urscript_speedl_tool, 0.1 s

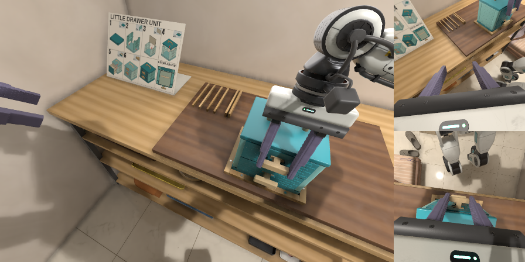R 175 333 198, -10 97 -22, -90 0 43, 55. L -331 223 265, 57 71 41, 58 0 -81, 74. Base. Camera 488, 0 74 67, 100 0 0

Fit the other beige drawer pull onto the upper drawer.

speedl(in_tool([-0.006, 0.000, 0.019, 0.00, 0.00, 0.00]), a=5) # right
rq_move(167) # right
speedl(in_tool([0.000, 0.000, 0.000, 0.00, 0.00, 0.00]), a=5) # left
rq_move(108) # left
set_base([0.000, 0.000, 0.00])
